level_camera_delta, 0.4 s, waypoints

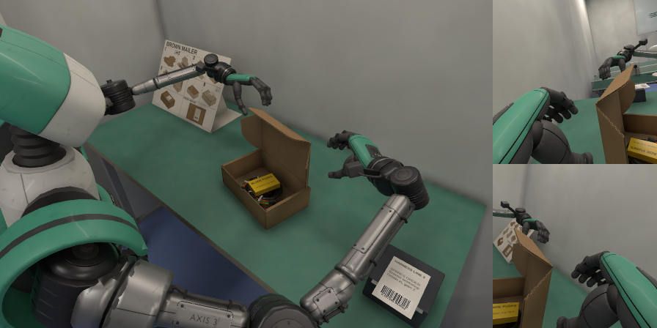R 190 461 572, -42 73 54, 14 -53 83, 62, tips 15 8 124, 21 85 125, 4 85 125, -12 86 122, -28 88 109. L 4 460 852, 31 73 -61, -82 53 21, 61, tips 15 -9 124, 21 -85 125, 4 -85 125, -13 -86 122, -28 -88 109. Base. Camera 668, -3 63 77, 100 5 0

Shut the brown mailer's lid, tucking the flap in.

R480505510500500500499t500500500i500500500m500500500r500500500l500500500 L505505480500500500501t500500500i500500500r500500500l500500500 B500500500
